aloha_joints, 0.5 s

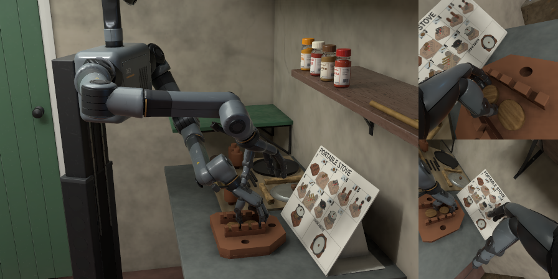R joints 59 76 -60 91 110 -52 -35, 630 -293 315, 0 0 -100, 58 81 0, 96, tips 17 -13 122, 29 106 123, 6 107 125, -18 107 121. L joints 31 4 -63 65 -8 -62 77, 555 -76 51, 1 0 -100, -100 -2 -1, 50, tips 16 -13 123, 26 -79 125, 6 -79 125, -14 -43 57. Torso joints 816. Base. Camera 888 -1569 845, -29 91 -31, 96 29 -3
[0.539, 0.066, -1.106, 1.136, -0.140, -1.088, 1.342, 0.52, 0.016, -0.013, 0.123, 0.026, -0.079, 0.125, 0.006, -0.079, 0.125, -0.014, -0.043, 0.057, 1.028, 1.320, -1.056, 1.584, 1.917, -0.912, -0.609, 1.00, 0.017, -0.013, 0.122, 0.029, 0.106, 0.123, 0.006, 0.107, 0.125, -0.018, 0.107, 0.121, 0.816, 0.000, 0.000, 0.000]

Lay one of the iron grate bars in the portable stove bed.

[0.534, 0.086, -1.079, 1.232, -0.128, -1.159, 1.300, 0.51, 0.017, -0.013, 0.123, 0.026, -0.078, 0.125, 0.006, -0.079, 0.125, -0.013, -0.040, 0.065, 1.028, 1.319, -1.055, 1.583, 1.917, -0.912, -0.609, 1.00, 0.017, -0.013, 0.122, 0.029, 0.106, 0.124, 0.006, 0.107, 0.125, -0.018, 0.107, 0.121, 0.816, 0.000, 0.000, 0.000]
